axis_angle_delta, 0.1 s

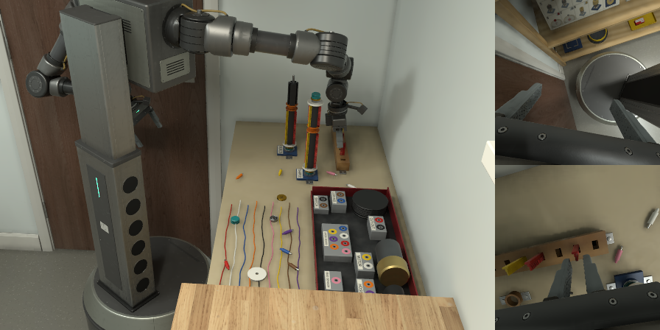R 511 -502 854, 9 -11 -99, -78 -62 0, 20. L 134 105 807, 30 -34 -89, -95 -18 -25, 110. Base. Camera -969 -1387 1814, 63 57 -53, 67 -74 1

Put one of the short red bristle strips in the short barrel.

right position: 0.0 0.0 -0.6; rotation: 0.12 -0.99 0.08 0.1
left position: 0.0 0.0 0.0
base: 0.0 0.0 0.0
